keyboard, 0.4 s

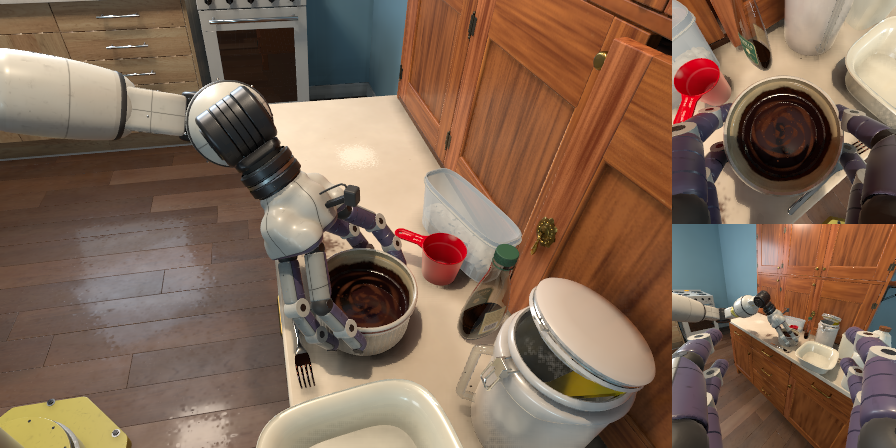R -387 294 -5, 62 11 78, 78 -11 -61, 202, tips 29 -117 235, 29 116 235, -29 116 235, -29 -116 235. L 52 575 451, 55 79 -26, -43 0 -90, 153, tips 30 90 234, 29 -89 235, -29 -86 235, -29 86 235. Camera 631, 1 67 74, 100 -1 0

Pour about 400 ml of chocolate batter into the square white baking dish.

L> r25 x15
